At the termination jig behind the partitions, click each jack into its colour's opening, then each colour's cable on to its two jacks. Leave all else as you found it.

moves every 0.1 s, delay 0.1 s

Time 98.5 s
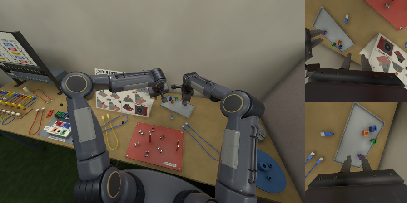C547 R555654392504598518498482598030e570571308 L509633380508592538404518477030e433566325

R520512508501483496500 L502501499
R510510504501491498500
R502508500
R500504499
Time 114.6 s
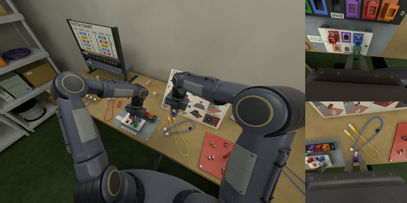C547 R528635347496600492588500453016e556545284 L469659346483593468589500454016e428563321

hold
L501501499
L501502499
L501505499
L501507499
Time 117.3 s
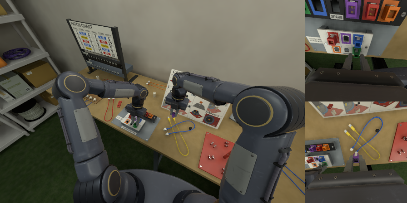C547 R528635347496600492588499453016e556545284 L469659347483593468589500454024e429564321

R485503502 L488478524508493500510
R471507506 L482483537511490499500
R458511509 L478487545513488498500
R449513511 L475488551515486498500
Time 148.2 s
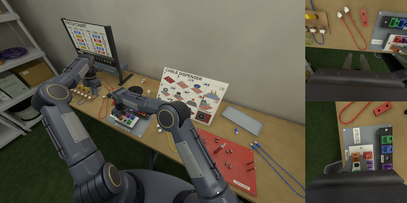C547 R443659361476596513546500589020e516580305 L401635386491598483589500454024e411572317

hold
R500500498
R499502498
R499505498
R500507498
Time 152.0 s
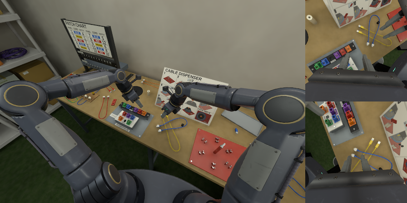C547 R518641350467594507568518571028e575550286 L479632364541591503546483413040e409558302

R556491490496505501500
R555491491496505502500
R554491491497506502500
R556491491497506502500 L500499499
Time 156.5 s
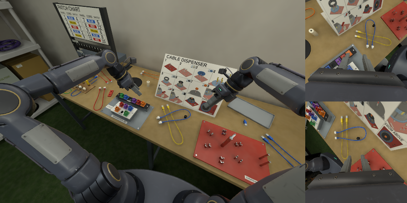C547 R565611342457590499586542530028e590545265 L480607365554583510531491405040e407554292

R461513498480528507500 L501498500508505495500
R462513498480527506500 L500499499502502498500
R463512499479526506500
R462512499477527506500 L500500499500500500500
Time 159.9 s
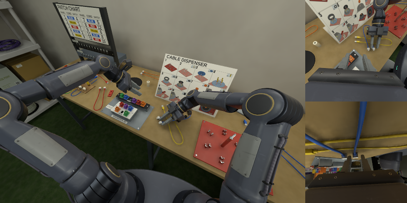C547 R511645341427564476531500405028e576559297 L480607366563577514522500402040e404556290

R500503499
hold
hold
R500499499501499500472
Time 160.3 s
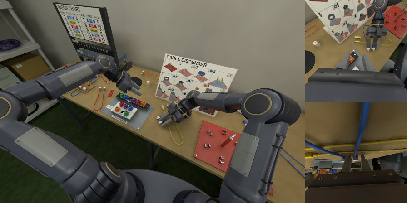C547 R511647341427564476531500405028e576560298 L480607366563577514522500402040e404556290

hold
R500499499500500500500
hold
hold
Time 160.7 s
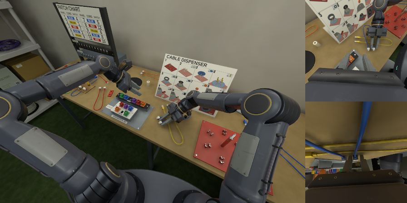C547 R511647341427564476531500405017e576560298 L480607366563577514522500402040e404556290

hold
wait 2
R501496499
R501492499501500499500
R500486499501500497500
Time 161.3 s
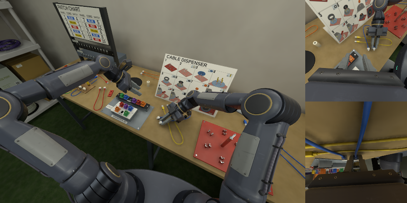C547 R511646341427564476531500405015e576560297 L480607366563577514522500402040e404556290

R500481499501500496500
R501476499501500496500
R501475499502500496500
R500474499502500496500
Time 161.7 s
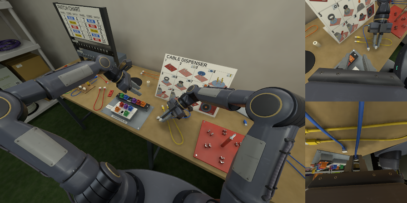C547 R511637341431569477531500405015e574555293 L480607366563577514522500402040e404556290

R499472499501500495500
R499470498501500495500
R499468498502500496500
R499467498502499495500
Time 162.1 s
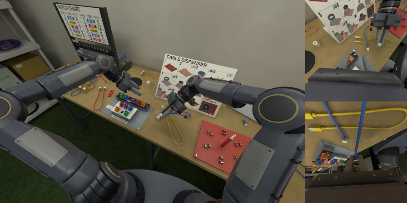C547 R510625341436574479531500405015e572549287 L480607366563577514522500402040e404556290

R499468498503496495500
R499471497506490493500
R499475496509484492500
R499480495511477491500
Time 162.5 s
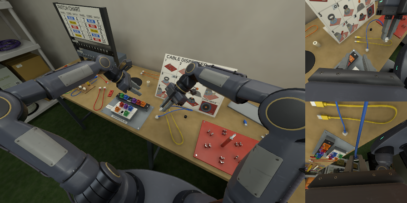C547 R510612340445581479541503409015e569545282 L480607366563577514522500402040e404556290

R499482495512472490500
R499482494512469489500
R500482494510468489500
R501482494507467490500
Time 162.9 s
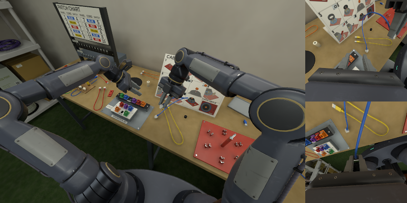C547 R509605338468591476575509434015e563544282 L480607366563577514522500402040e404556290

R501483495506466490500 L501498499
R504483499506467490500 L501492499
R509483503507468491500 L501483498
R516483509510468492500 L501468498
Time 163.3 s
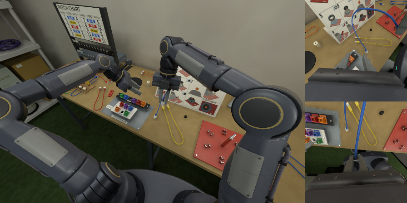C547 R510597338494597475598500478015e555546285 L480605366563577514522500402040e404555290

R521484514512469492500 L502458498500502500500
R525484517513469491500 L503460498502508500500
R525485519512468490500 L503471498504514500500
R522486519511469490500 L503487498506522500500e494519527
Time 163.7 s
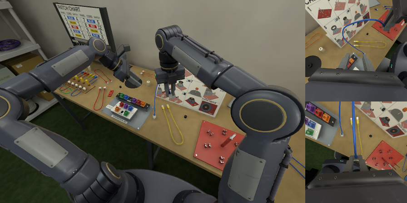C547 R519591345514599494596487523015e553545284 L481589365564576511514502401040e407553290

R518486518511470492500 L503499497508529499500
R510487517512471499500 L503506496509533497500
R503490515513471507500 L504507495510534495500
R497492513515472512500 L504509496510531494500
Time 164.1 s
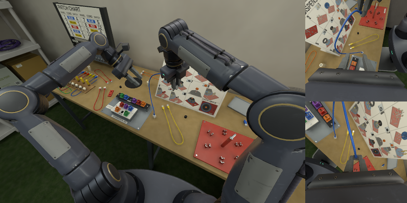C547 R525585353518597519576474559015e557542279 L482589364566574491472514405040e405562302

R493491512516473513500 L503514496509527494500
R492490512517473514500 L502526497506520495500
R493489512516474515500 L502538498503512497500
R496485509509477517500 L502545499502505499500
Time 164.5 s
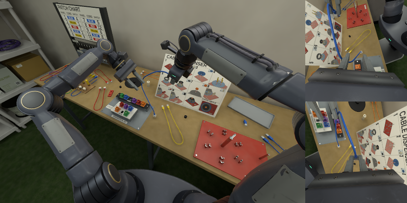C547 R522582359487590542553471579015e570539269 L483598364566571476443527423040e404573313

R498481506500479519500 L502543498
R500479504492481521500 L505529497500500500500
R502479502487483521500 L512514495e499509505
R503483500488487517500 L522508491
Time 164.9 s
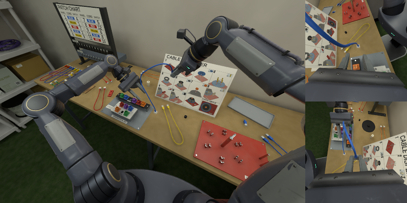C547 R521574361451582530534486593015e579543271 L484613363566570475441528425040e400580314

R502489499492492511500 L530509487
R501494498496496505500 L532510486
L529510487
L519507491
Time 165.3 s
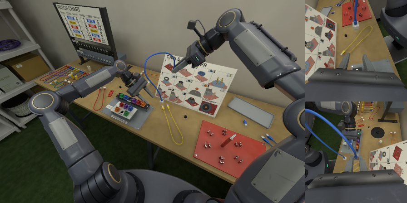C547 R522570362437576516525500597015e581548280 L496618358566571474441528425040e402581317

L510503496
L504500498
hold
hold
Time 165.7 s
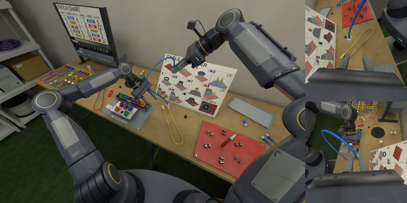C547 R522570362438577516525500597015e581548280 L500619357566571475441528425040e404581319

hold
hold
hold
hold
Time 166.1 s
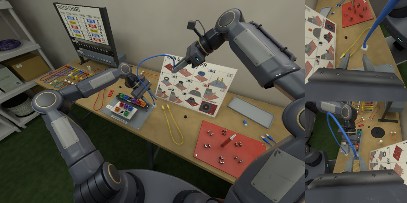C547 R522570362438577516525500597015e581548280 L500619357566571475441528425040e404581319

hold
hold
hold
hold
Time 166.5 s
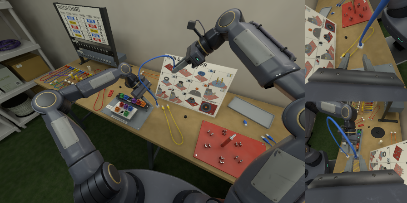C547 R522570362438577516525500597015e581548280 L500619357566571475441528425040e404581319

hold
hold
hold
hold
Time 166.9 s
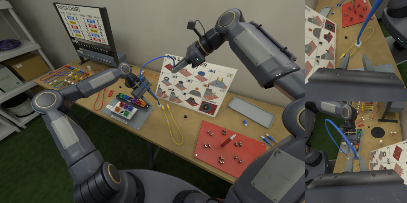C547 R522570362438577516525500597015e581548280 L500619357566571475441528425040e404581319

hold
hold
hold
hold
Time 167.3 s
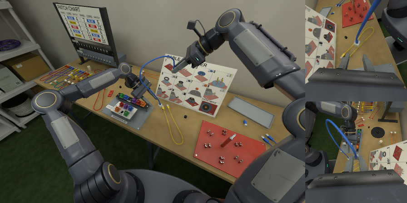C547 R522570362438577516525500597015e581548280 L500619357566571475441528425040e404581319

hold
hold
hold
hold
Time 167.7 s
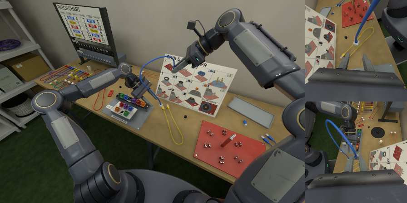C547 R522570362438577516525500597015e581548280 L500619357566571475441528425040e404581319

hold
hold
L503498499500504501500
L505497498499509503500
L508495498498516505500
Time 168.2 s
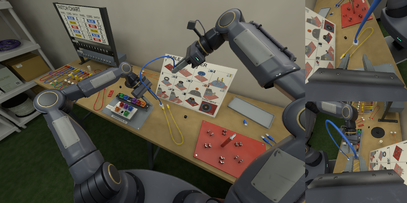C547 R522570362438577516525500597015e581548281 L501619357564571472438528427040e405581320

L510494499498520506500
L509495499498517505500
L505497498499511503500
L502498498
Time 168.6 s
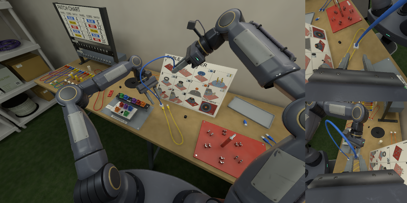C547 R522570362438577516525500597015e580548280 L504617357550574455420520444040e417583329

L500499498500501500500
hold
hold
hold
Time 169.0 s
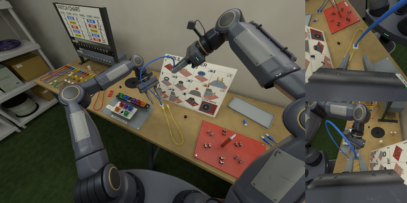C547 R522570361438577516525500597015e580548280 L504617356549574454418520446040e419583330

L503500497500501499500
L506500494499502498500
L510500489499502497500
L512500485499502497490
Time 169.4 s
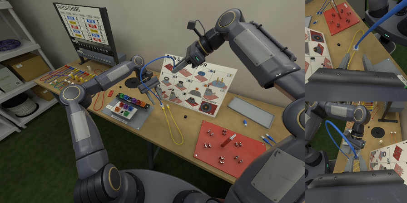C547 R522570362438577516525500597015e580548280 L506617355549573452418521447040e420584330

L510499485
L508498486
L505498491500500499500
L503499495
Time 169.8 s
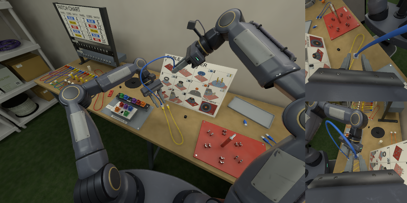C547 R522570362438577516525500597015e580548280 L510617349550571451418522448030e419584330

hold
hold
L500500499500500500470
hold
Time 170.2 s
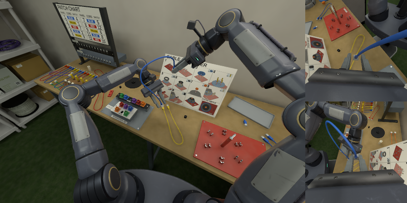C547 R522570362438577516525500597015e580548280 L511617349551571451418523448024e419584330

hold
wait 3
B499502499
B497507498
B495516495
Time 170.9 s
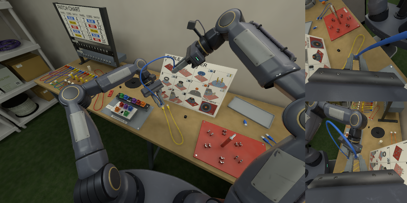C547 R522570362438577516525500597015e580548280 L510617349551571451418523448016e419584330

B492526492
B489534489
L498499499 B486541486
B485547484
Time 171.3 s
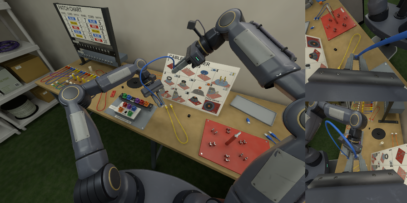C547 R521570361438576516525500597015e580548280 L510617349551571451418523448016e418584330

B483554482
B482558481
B480562480
B479566479
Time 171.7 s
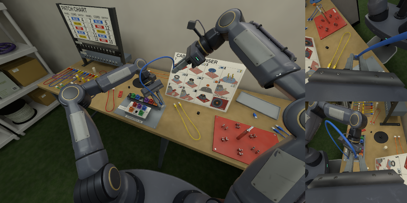C547 R522570361438576516525500597015e580548280 L510617349551571451418523448016e419584330

B479567478
B479568477
B479567478
B479565479
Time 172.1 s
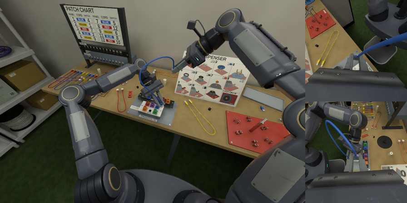C547 R522570362438577516525500597015e580548280 L511617349551571451418523448016e419584330

B480561480
B482557481
B483552483
R501499499 B485546485
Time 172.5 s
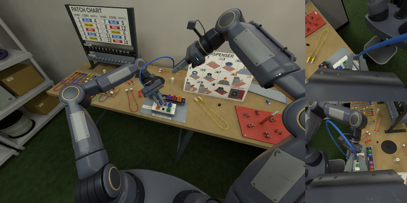C547 R522570362438577516525500597015e581548281 L511617349551571451418523448016e419584330

B487540487
B490531490
B493523493
B495514495
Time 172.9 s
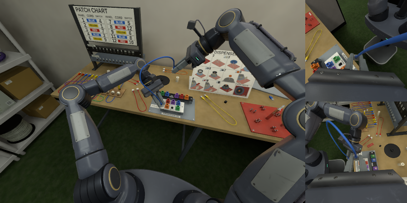C547 R522570362438577516525500597015e581548281 L511617349551571451418523448016e420584330

B498505498
hold
hold
hold
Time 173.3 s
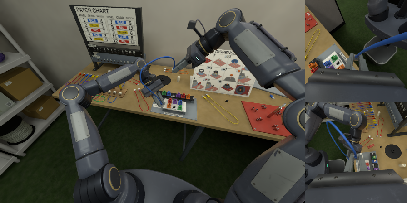C547 R522570362438577516525500597015e581548280 L511617349551571451418523448016e419584330

hold
R502504499499504499500 L501500506500497501500
R505510499498510497500 L502500517499492502500
R509520500496518495500 L504501532497485504500
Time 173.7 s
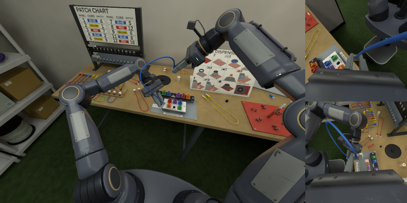C547 R522571362438577517527500596015e581548280 L511617350551571452419522447016e419584330

R511528500495526493500 L505502545496480506500
R513533500496531493500 L506503554496476506500
R514534500497534494500 L507503557495473505500
R515534500498535495500 L507502559494472504500
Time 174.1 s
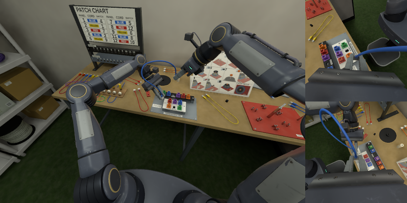C547 R526582362454583531559502581015e580543271 L512618368557573462435513426016e425584333

R515534500500535496500 L507503559494473504500
R515534499502535498500 L510507549495477503500
R516534499504535499500 L515511538496481501500
R515532499506535500500 L521516520498488500500
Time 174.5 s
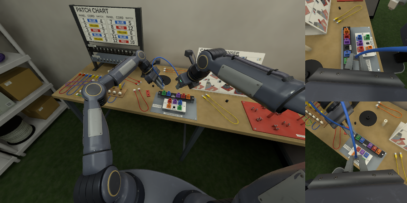C547 R532597363479585548591499541015e576539263 L515620392564573479466502406016e437587338

R514532499507534501500 L524519506499494500500e513514507
R513529499508530501500 L522517497
R511523499508525501500 L517513496
R507514499506517501500 L511507496
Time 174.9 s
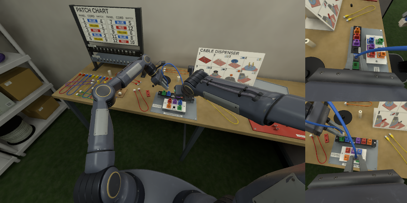C547 R539611363505580560600498494015e568537262 L524628397567573484477500403016e443592341

R504507499503509501500 L506503497
hold
R501500499501501500500
hold
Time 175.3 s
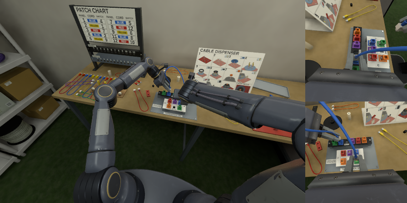C547 R541616363515577563597500478015e564536263 L528630397567573485477500403016e444592341

hold
hold
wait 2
L499500499
hold
